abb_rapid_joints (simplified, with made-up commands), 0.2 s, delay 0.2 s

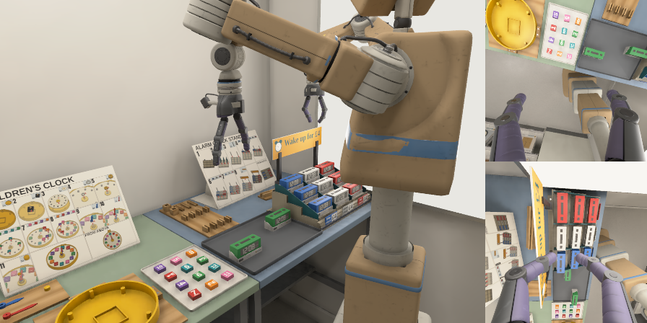R joints -44 135 21 82 -65 37 -50, 383 -508 370, -6 1 -100, -96 28 6, 30, tips 0 -24 146, 0 23 147. L joints 117 23 -101 105 -83 24 -98, 368 180 401, 0 0 -100, 0 -100 0, 126, tips 0 75 146, 0 -74 147. Torso joints 735. Base. Camera -94 922 636, 48 -83 -29, -87 -50 -3
T_ROB_R: MoveAbsJ [-43.7,135.2,20.7,81.5,-65.1,37.2,-49.5], v10, fine, tool0;
T_ROB_R: g_MoveTo 30.1;
T_ROB_R: Set_thumb [0.0,-23.7,145.8];
T_ROB_R: Set_index [0.0,23.0,146.6];
T_ROB_L: MoveAbsJ [117.2,22.7,-100.8,105.3,-83.4,24.0,-98.3], v10, fine, tool0;
T_ROB_L: g_MoveTo 126.1;
T_ROB_L: Set_thumb [0.0,74.6,146.0];
T_ROB_L: Set_index [0.0,-74.1,146.5];
Set_torso [734.7];
Set_base [0.0,0.0,0.0];

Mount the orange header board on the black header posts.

Stop;
